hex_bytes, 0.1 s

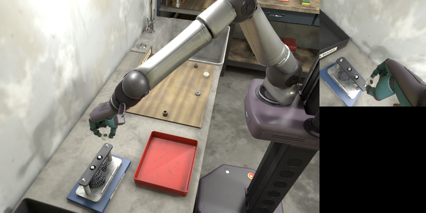R -172 631 542, 0 100 0, -99 0 12, 12, tips 16 28 124, 15 66 125, 6 45 63, -11 43 56, -22 42 51. Base. Camera 1697, 1 68 73, 100 -1 0

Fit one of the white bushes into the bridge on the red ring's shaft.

8AF85B83B800800800FFF800800800800800800800800800800800800800800800800800800
